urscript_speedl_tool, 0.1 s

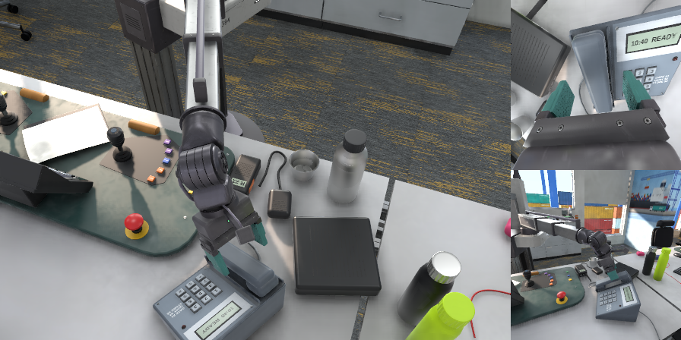R -30 709 384, 31 88 -36, -76 0 -66, 80. Base. Camera 843, 0 78 63, 100 0 0

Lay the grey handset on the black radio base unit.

speedl(in_tool([-0.048, 0.000, 0.091, 0.00, 0.00, 0.00]), a=5)
rq_move(38)
set_base([0.000, 0.000, 0.00])
